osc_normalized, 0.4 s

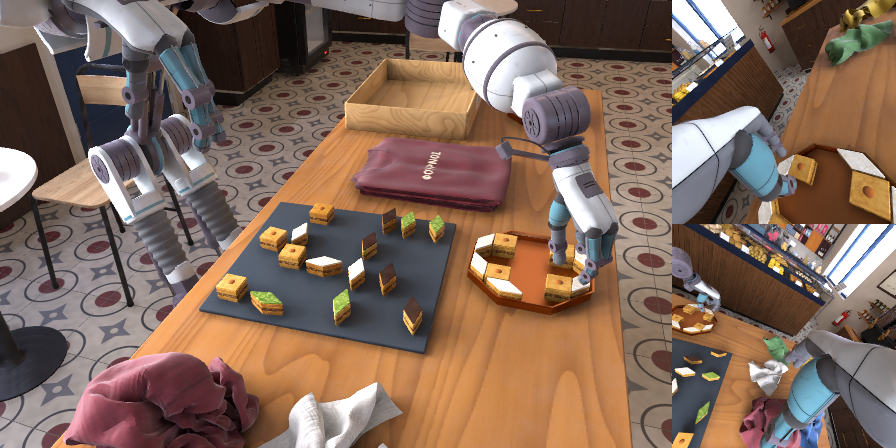R 573 -391 406, 0 0 -100, 100 0 0, 119, tips 21 -14 152, 30 130 154, 6 130 155. L 960 64 65, 0 1 -100, -88 48 1, 21, tips 21 -29 154, 22 -87 155, 9 -54 92. Base. Camera 1122 -764 652, -53 65 -54, 79 61 -5

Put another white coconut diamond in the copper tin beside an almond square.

[0.000, 0.000, 0.000, 0.000, 0.000, 0.000, -1.00, 0.000, 0.000, 0.000, 0.000, 0.000, 0.000, 0.000, 0.000, 0.000, -0.478, -0.241, 0.063, -0.005, -0.007, -0.048, 0.65, 0.000, 0.000, 0.000, 0.000, 0.000, 0.000, 0.000, 0.000, 0.000, 0.000, 0.000, 0.000]
